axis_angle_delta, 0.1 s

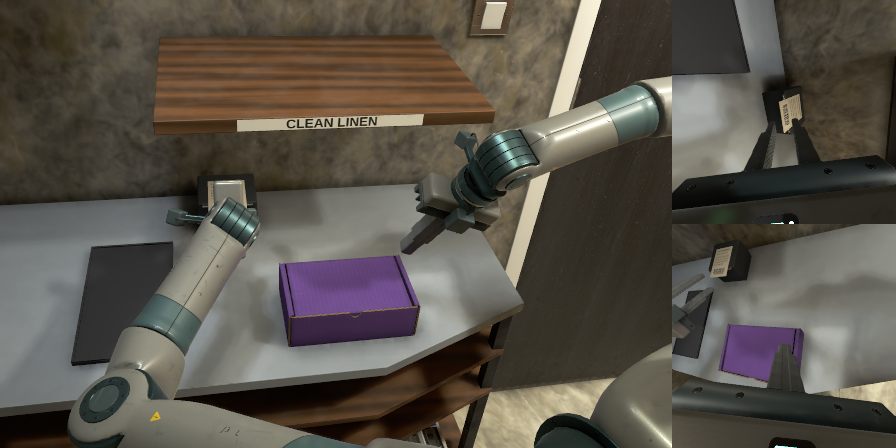R 634 -34 143, 45 23 -86, -25 -89 -37, 0. L 881 210 111, 83 -24 -50, 48 -14 86, 30. Base. Camera -90 502 827, 71 -38 -59, -43 -90 6

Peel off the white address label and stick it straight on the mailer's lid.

right position: 0.0 0.0 0.0
left position: 0.7 -0.2 -0.5; rotation: -1.00 -0.03 0.01 0.1
base: 0.0 0.0 0.0
